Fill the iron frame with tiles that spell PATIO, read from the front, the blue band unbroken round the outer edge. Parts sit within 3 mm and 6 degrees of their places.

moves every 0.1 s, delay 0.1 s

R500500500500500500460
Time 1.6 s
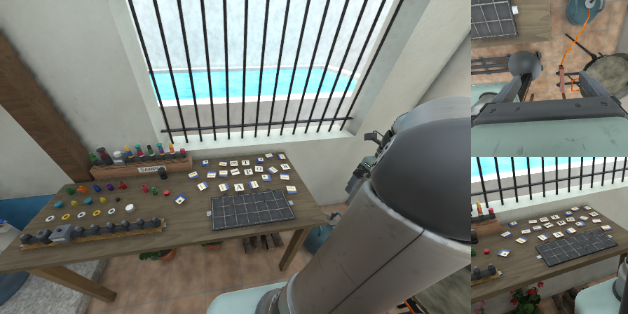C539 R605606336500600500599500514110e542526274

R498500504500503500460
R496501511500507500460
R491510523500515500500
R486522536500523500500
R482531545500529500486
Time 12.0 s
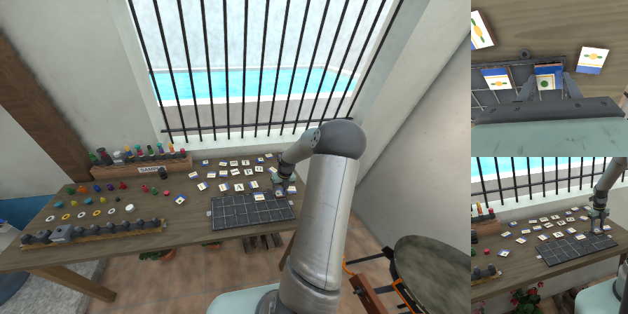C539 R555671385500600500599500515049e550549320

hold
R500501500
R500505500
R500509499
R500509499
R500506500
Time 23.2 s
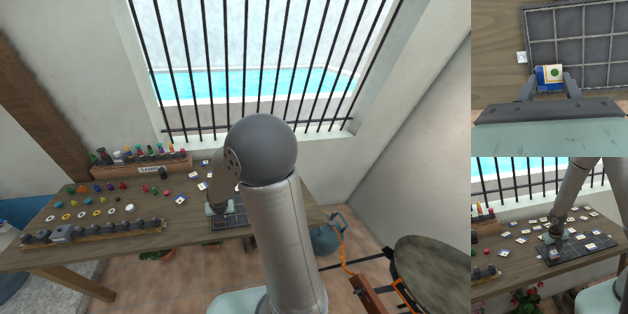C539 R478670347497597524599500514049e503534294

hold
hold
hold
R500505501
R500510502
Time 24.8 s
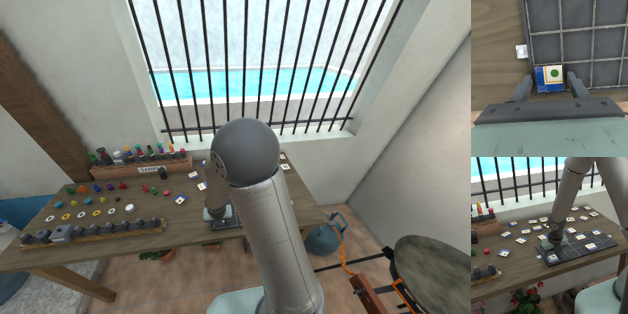C539 R477674346497597523599500514066e500536296

R474485515496489499500
R459489524494483498500
R448493530494478498500
R443496532493476498500
R442500534493475497500
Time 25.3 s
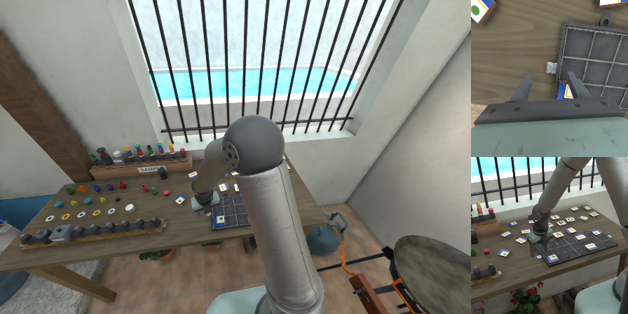C539 R457667358494599514591500543066e502543310

R444503534494475496500
R446506532495476496500
R450508530496479496500
R463511523497485497500
R477513514499490499500
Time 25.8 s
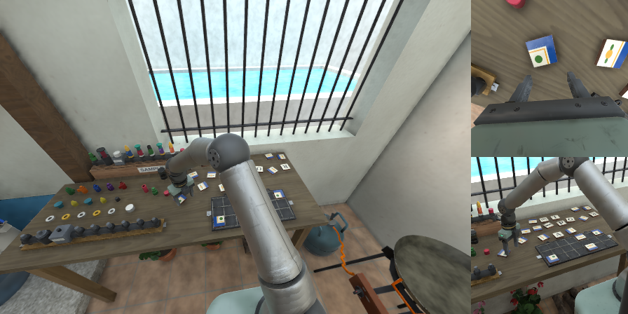C539 R429670375499600500564500577066e489566328

R490508507500495500500
hold
hold
R500500500
hold
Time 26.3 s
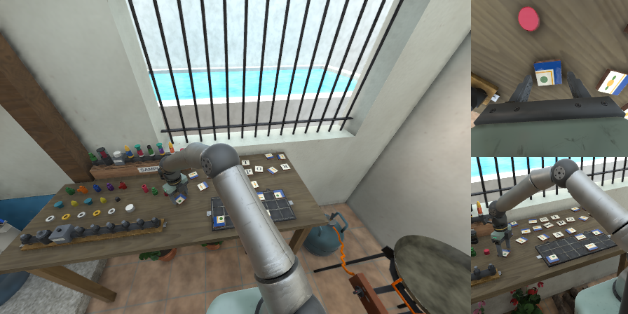C539 R425673378500600500559500581066e487570330

R497500501500499500500
R495501502500497500500
R496504501
R499506500
R500505500
R500503501500500500472
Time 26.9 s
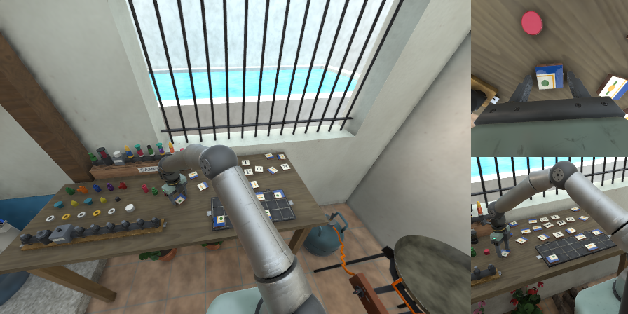C539 R423675378500600500557500582066e485572330

hold
hold
hold
R501498500
R506490499500498500500
R512482498500495500500
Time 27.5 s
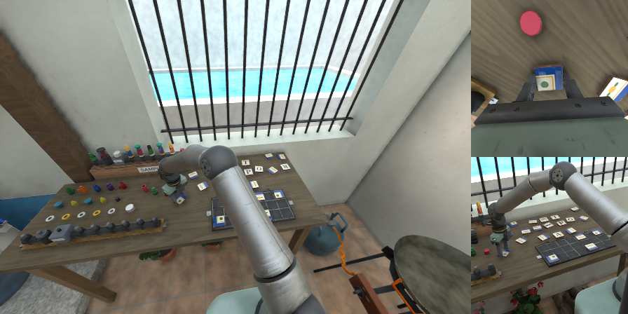C539 R423675378500600500557500582049e485572331

R525482497500489500500
R539487497500483500500
R548491496500480500500
R552494495500478500500
R553497494500477500500
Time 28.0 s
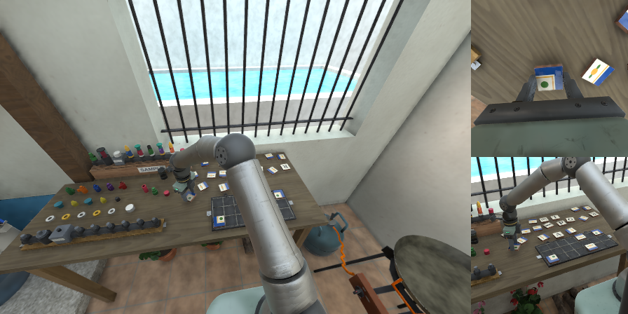C539 R442668376500600500532500595049e503558328

R554499494499477500500
R552502495499478500500
R547504496500480500500e534491499
R534507497500485499500
R521509498500491499500
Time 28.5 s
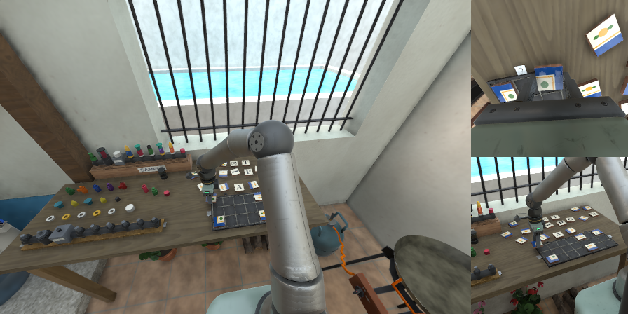C539 R470669374500600500492500600049e521551327

R509507499
R503502499500499500500
R501500500
hold
hold
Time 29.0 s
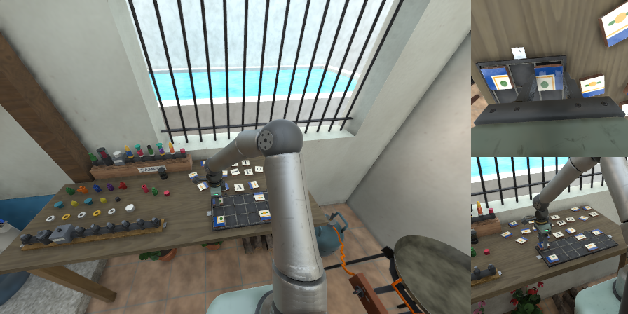C539 R474671373500600500486500599049e522552327

hold
R499505499
R499510499
R499509500
R499506500
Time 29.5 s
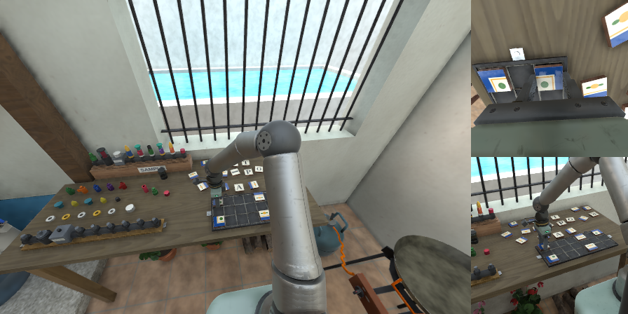C539 R473674373500600500486500599049e521553328

hold
R500501500500500500517
R500501500
hold
hold
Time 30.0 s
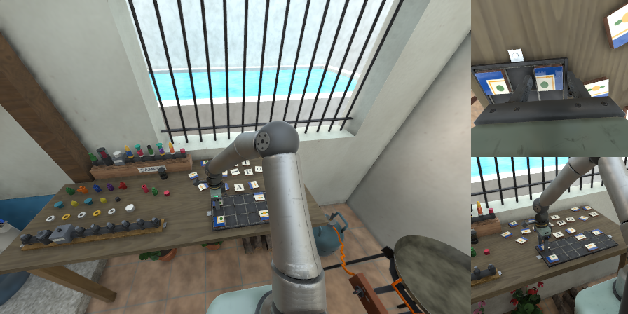C539 R473675373500600500486500599066e521554329

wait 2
R497492504500503500500
R492485510500507501500
R480485523500516501500
R469488536500525502500
R460493545500532502500
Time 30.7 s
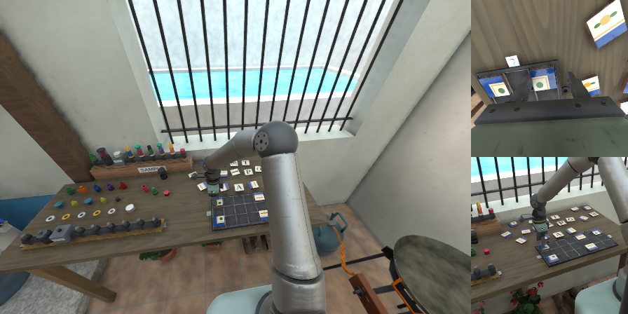C539 R467669380499600500504500600066e516556331

R457496550501536502500
R456501552501536503500
R457503552502536503500
R460505548503533502500
R463507543502530501500
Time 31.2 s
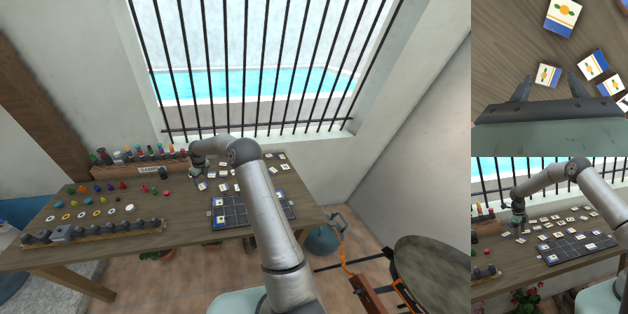C539 R444668408495600503565501576066e496579340

R472511535502524501500
R481515524502516501500
R490510513502508501500
R497505505501503500500
R500501501
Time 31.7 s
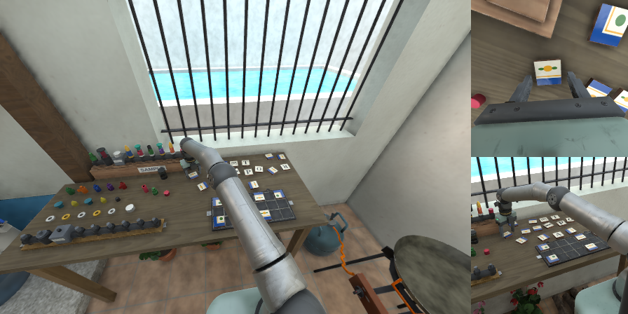C539 R433674421495600507586500552066e485600343

hold
hold
R499500501
R497500502
R497503502
R498506501
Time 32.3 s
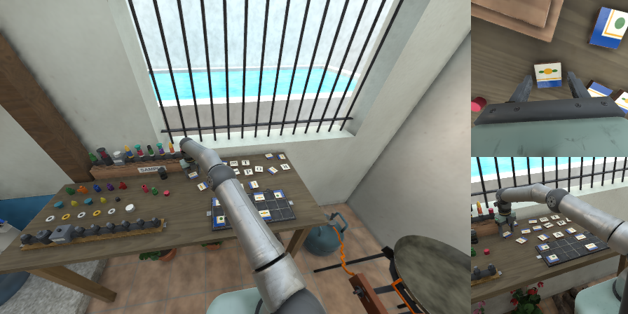C539 R432674422496600507586500551066e484602343

R499505501
R500502500500500500472
hold
R500501500
hold
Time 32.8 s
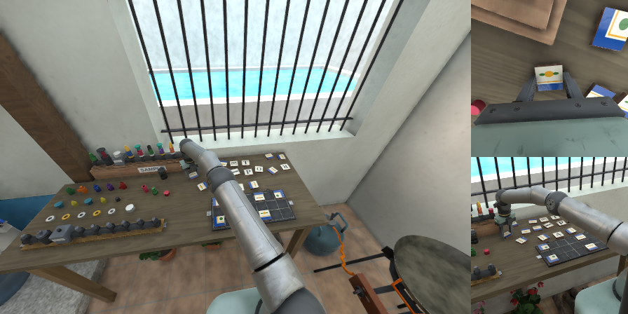C539 R432675422496600507586500551049e484603343

R500500500
R503494497
R507484493500501500500
R515481486500502500500
R524488477500504500500
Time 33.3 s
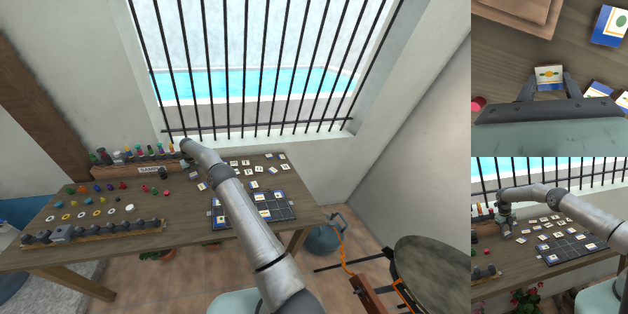C539 R434671420496600508586500550049e488591342

R531493470500505500500
R538494463500506500500
R543495457499507500500e531446478
R546496454499507500500
R547498453499507500500
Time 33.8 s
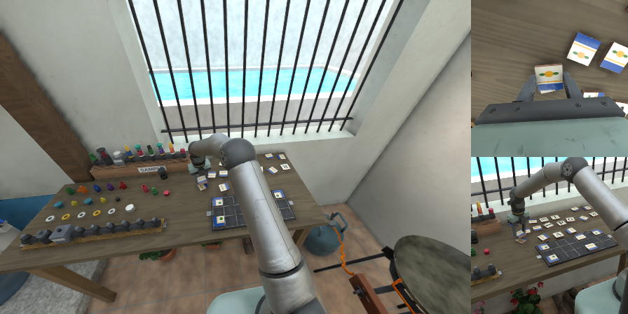C539 R451668403496600509591500542049e500566334

R546499453499507499500
R546500454499507499500
R546501454499507499500
R547501454499507500500
R546502454499507500500
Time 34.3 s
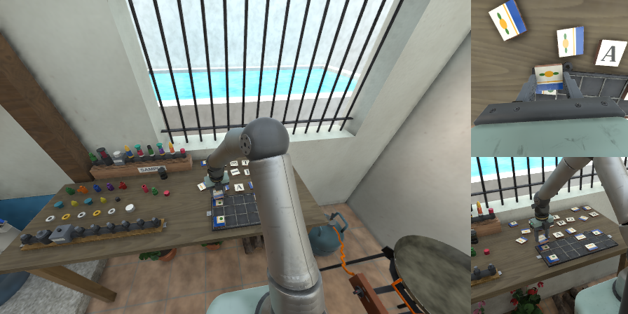C539 R479667375497600509596500528049e514543315

R546503455499507499500
R544504457499507499500
R539504462499506500500
R528506472499505500500
R517507483
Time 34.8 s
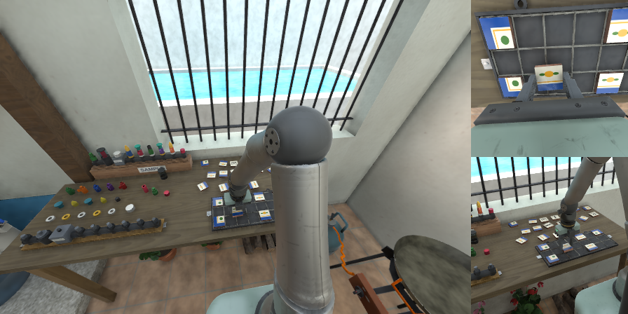C539 R502669353498600509599500516049e522534302

R507504493
R502501498
R500500500
hold
hold
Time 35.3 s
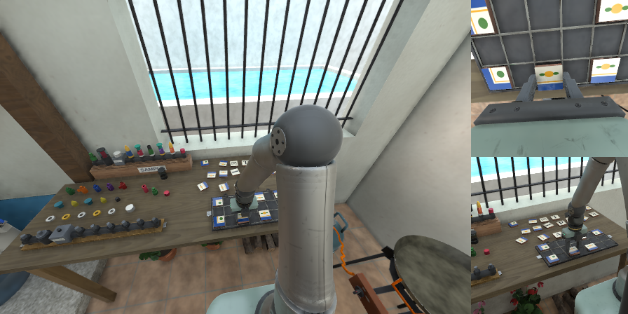C539 R505671350499600508599500515049e523534302

R500501500
R500505500500501500500
R500509500
R500509501
R500506501
R500503500
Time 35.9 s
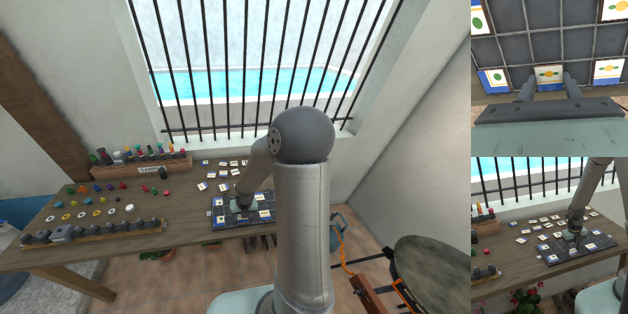C539 R505674350499600508599500514049e521536305

R500502500500500500517
hold
hold
hold
hold
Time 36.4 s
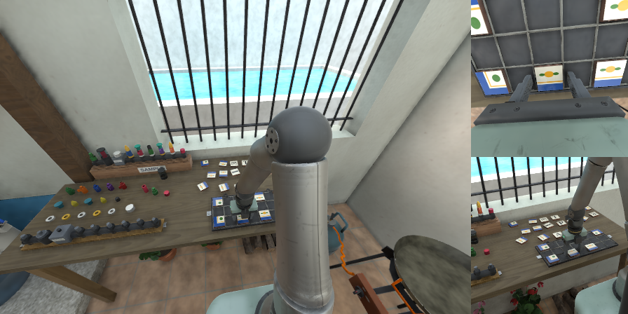C539 R505674350499600508599500514066e521536306

hold
R496493505
R492487512
R484486526499501500500
R476488539498502500500
R470492548498503500500
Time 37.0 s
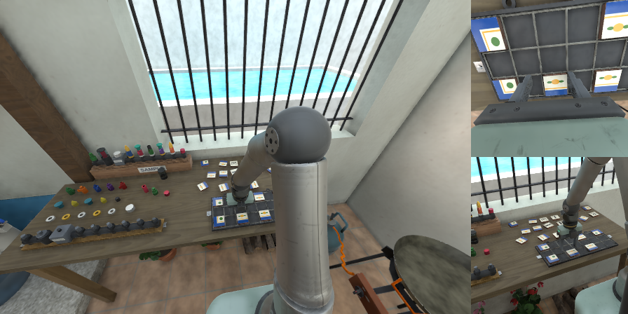C539 R498669361499600507599500512066e520537308

R468495551499503500500
R467498553499503500500
R468499553499502500500e487528533
R468500553498502500500
R468501553499503500500
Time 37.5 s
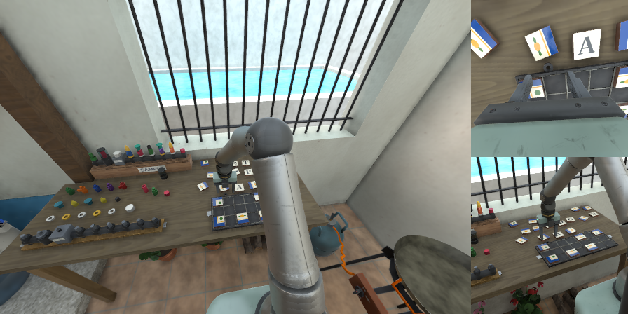C539 R481667390500600503600500507066e512552325

R466503553499503500500
R467505553499503500500
R469507551499502500500
R471508547500502500500
R479510535500502500500
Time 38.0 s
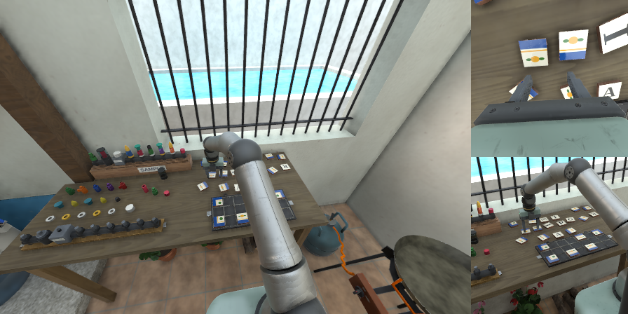C539 R463670417500600500600500502066e501578342

R487512522
R494507511
hold
hold
R500500500
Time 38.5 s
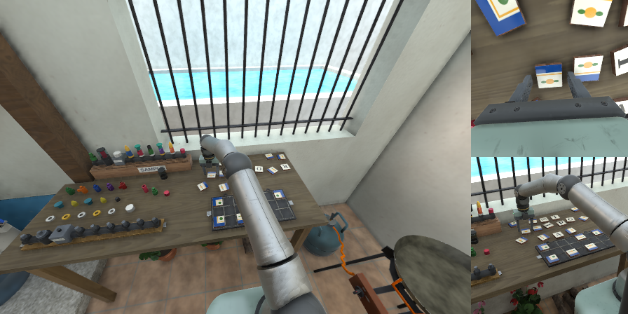C539 R460673423500600500600500501066e497589345

R500501500
R500504500
R500506500
R500506500
R500503499500500500472
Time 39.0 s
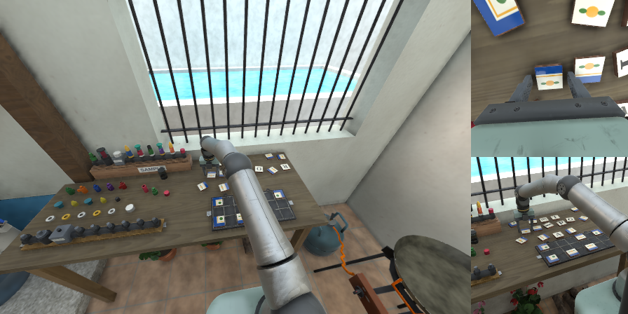C539 R460675423500600500600500501066e497589345

hold
hold
hold
R500498500
R504490496
R509482490500499500500
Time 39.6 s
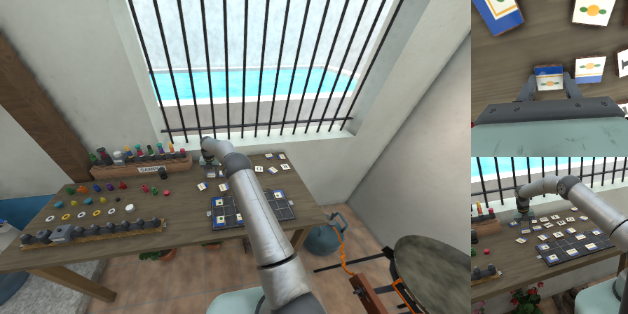C539 R461674422500600500600500501049e498587345

R521481477500498501500
R532487464500497500500
R540490456500496500500
R543494452499496500500
R544498450499496500500
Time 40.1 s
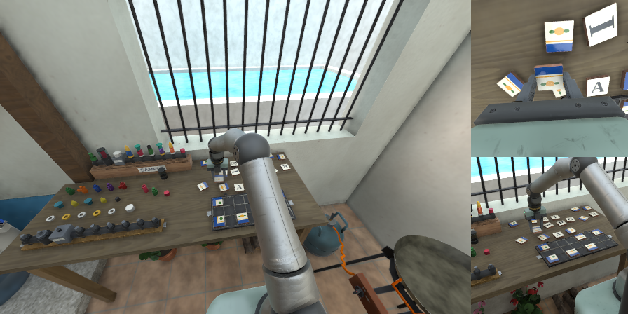C539 R478667403500600501600500507049e510561333

R543500450499496500500
R542501453499496499500
R539504457499497499500e523477479
R529508468499498500500e517487487
R518509480e509495494
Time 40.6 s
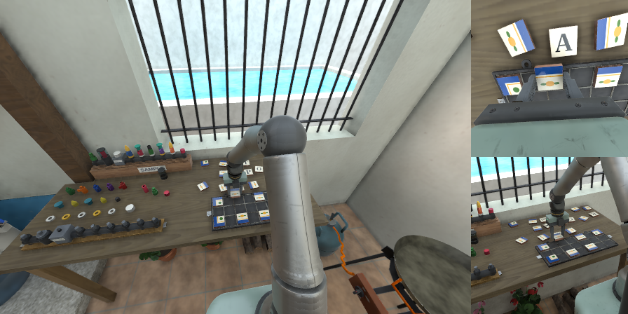C539 R498669381500600501599500513049e521547322

R508506491
hold
hold
hold
R500505500500499500500
R500510500
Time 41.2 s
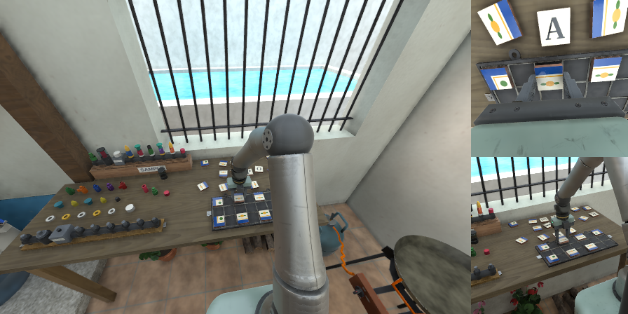C539 R501671377500600500599500514049e523546320

R500510500
R499507500
hold
R500501500500500500517
hold
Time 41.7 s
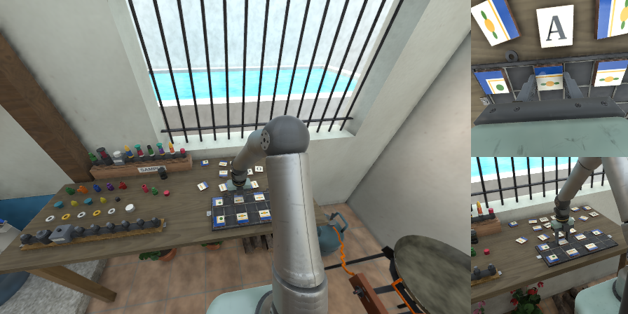C539 R501674377500600500599500514049e522547322

hold
hold
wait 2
R500493505
R500487513
R501488530
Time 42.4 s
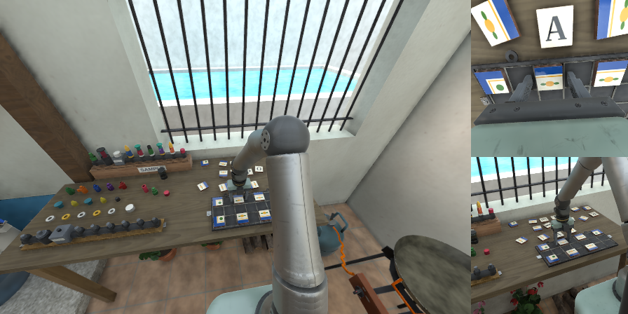C539 R501674378500600500599500514066e523547322

R502495544
R502505542500499500500
R502511531
R501508516
R500503505
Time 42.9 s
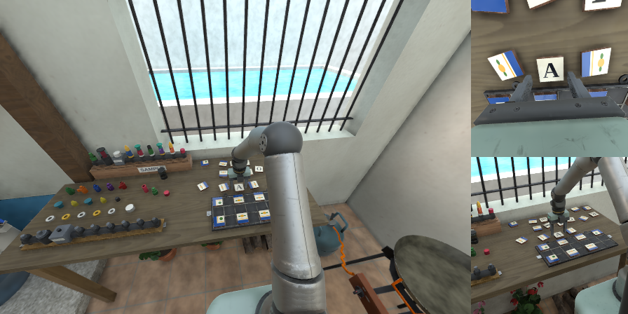C539 R502673397500600500599500515066e523556331

hold
hold
R501504500
R501507501
R501506501
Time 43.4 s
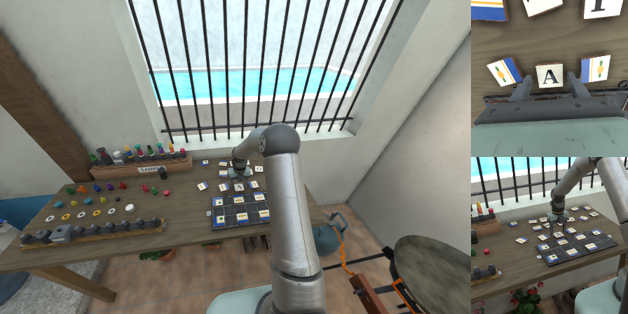C539 R502675397500600500599500515066e523557332

R500502500500500500472
hold
hold
hold
R500499499
R500491494
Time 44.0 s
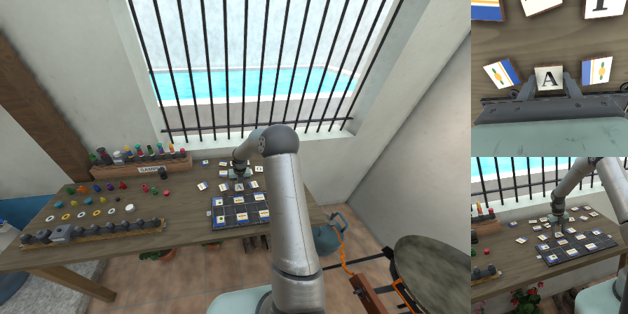C539 R502675397500600500599500515049e523557332

R500482486
R501480467
R502485450500501500500
R502492441
R502498442
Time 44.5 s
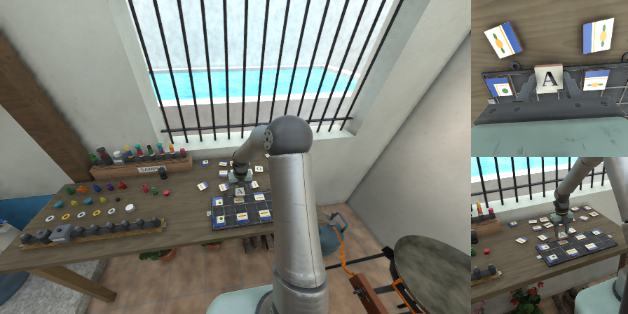C539 R502668377500600501599500514049e524544318

R501505456
R501510472
R500508487
hold
R500500500
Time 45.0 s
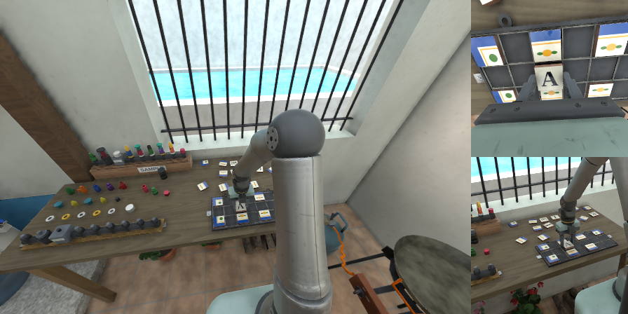C539 R503670363500600500599500514049e523540312

hold
R500501500
R500505500
R500509501
R500509501
R500506500
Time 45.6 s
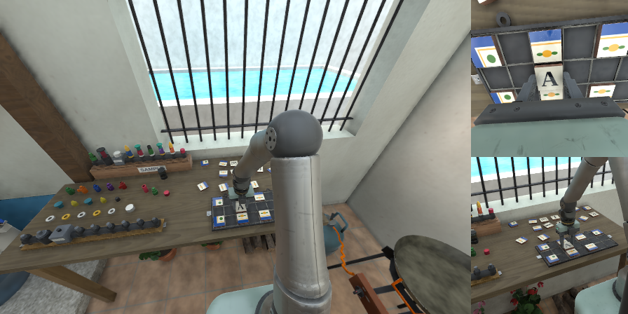C539 R503673363500600500599500514049e523542315

hold
R500501500500501500517
hold
hold
hold
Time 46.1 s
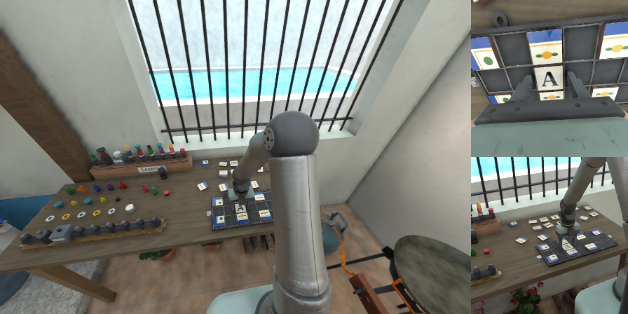C539 R503674363500600500599500514066e522542315

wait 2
R497493505500499500500
R493487512500498500500
R485486524500495500500
R477490535500493500500
R471495543500492500500
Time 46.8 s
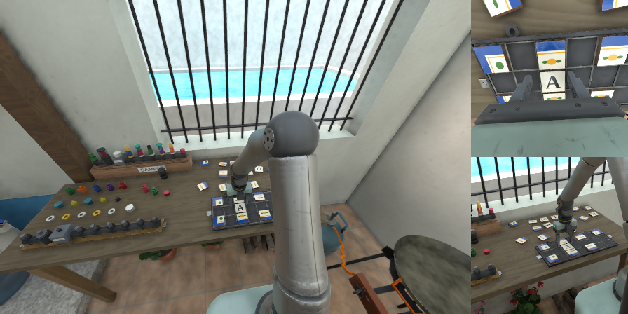C539 R498669371500600500598500519066e521544318

R469499546500492500500
R470504546500492500500
R472507541500492500500
R479510531501494500500
R487512519501496500500
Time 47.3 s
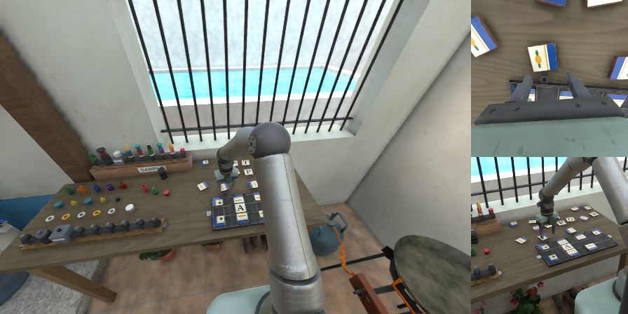C539 R484670393500600499595500532066e515556330

R495508509
R499502503
hold
hold
R500504499
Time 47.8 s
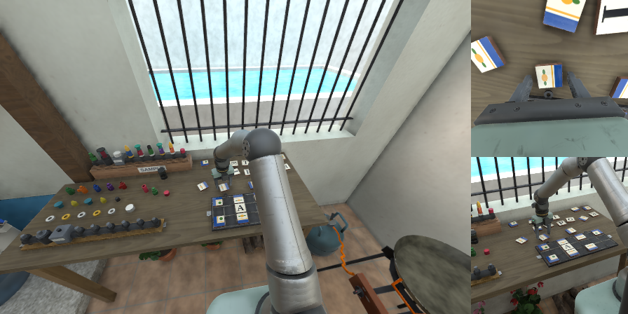C539 R480673398500600500594500535066e513561334

R500507499
R500506499
R501503500500500500472
hold
R500500500
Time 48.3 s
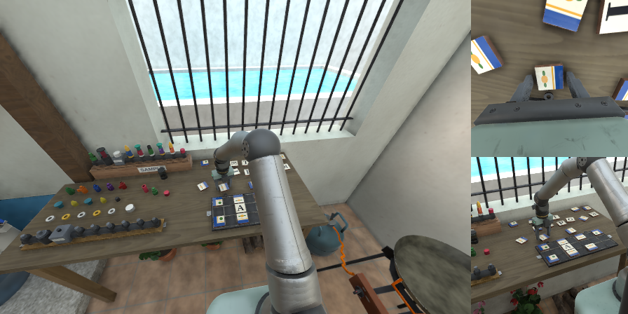C539 R480676398500600500594500535049e513562334

hold
R500498499e504500501
R502490497500503500500
R506482495500507500500
R510483488500514500500
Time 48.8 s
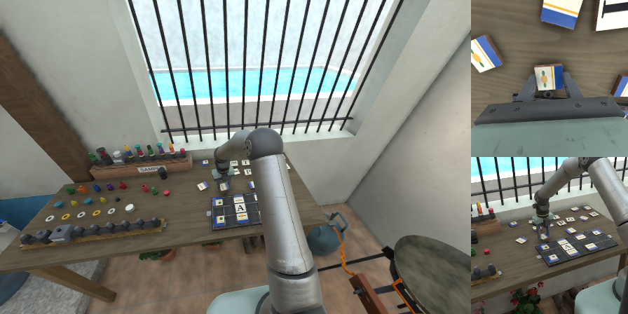C539 R481672397500600500595500530049e515559332

R516489481500521500500
R522492473500530500500
R527494468500536500500
R529496465499538500500
R529498465499539500500
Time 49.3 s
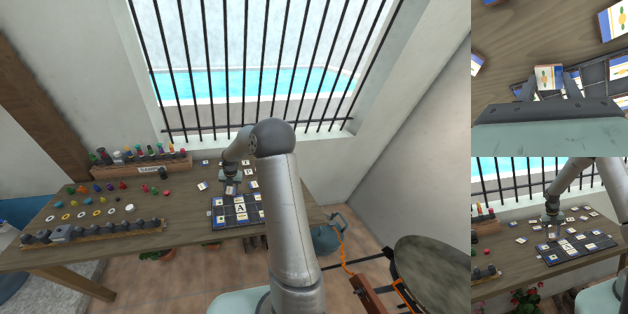C539 R494667382500600500596500473049e516546320

R529499465500539500500
R529499465500539500500
R529500465499539500500
R528502466499539499500
R527503467500537499500
